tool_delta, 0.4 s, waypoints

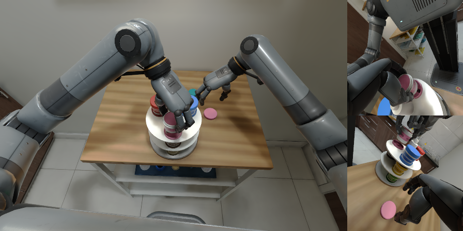R 145 493 420, -2 100 1, -99 -1 -16, 64, tips 17 6 123, 27 87 125, 6 86 124, -13 40 66. L -3 394 259, 1 100 0, -73 1 68, 40, tips 17 -19 123, 26 -76 125, 6 -74 125, -14 -43 56. Base. Head 5 55. Camera 590, 0 82 57, 100 0 0

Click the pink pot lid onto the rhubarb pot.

R504491520500500501500t500500500i500500500m500500500r500500500 L500498500501499500485t503469491i499517496m500517494r500501501 B500500500 E499500
